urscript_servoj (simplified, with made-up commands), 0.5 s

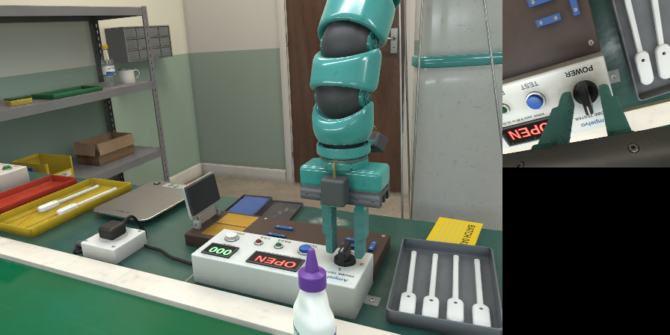R joints -3 23 15 -4 13 -19 -8, 648 -384 74, 0 1 -100, 40 92 1, 31. Torso joints 880. Camera 1230 -418 374, -94 -15 -29, -14 99 -7
servoj([-0.0578, 0.3979, 0.2587, -0.0687, 0.2283, -0.3274, -0.1464])
rq_move(183)
set_torso([0.880])

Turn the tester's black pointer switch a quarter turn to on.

servoj([-0.1689, 0.4939, 0.3682, -0.1604, 0.0858, -0.2908, -0.2105])
rq_move(102)
